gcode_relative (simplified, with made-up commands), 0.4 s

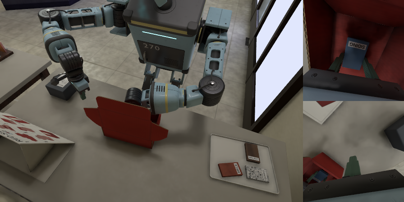R 491 -265 135, 0 -1 -100, -48 -88 1, 0. L 493 0 21, 0 0 -100, 100 4 0, 55. Base. Camera 937 205 778, -63 -18 -76, -32 95 4

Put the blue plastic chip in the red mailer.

T1 G91 G1 X0.0 Y0.0 Z0.0 A0.0 B0.0 C0.0 S0.3
T2 G91 G1 X0.3 Y-0.2 Z-4.0 A0.0 B0.0 C0.0 S70.3
